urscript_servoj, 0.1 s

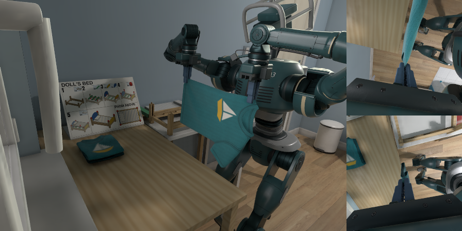R joints 118 62 -78 127 -57 110 -18, 294 -236 1112, 0 0 -100, -100 0 0, 4. L joints 127 39 -89 122 -53 95 -4, 292 114 1111, 0 0 -100, -100 -1 0, 4. Torso joints 355. Base. Camera 952 547 1312, -56 -75 -35, -81 59 5
servoj([2.0519, 1.0864, -1.3659, 2.2102, -0.9862, 1.9197, -0.3200]) # right
rq_move(246) # right
servoj([2.2122, 0.6833, -1.5467, 2.1364, -0.9173, 1.6566, -0.0767]) # left
rq_move(246) # left
set_torso([0.355])
set_base([0.000, 0.000, 0.0000])

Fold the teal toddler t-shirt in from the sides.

rq_move(254) # right
rq_move(254) # left
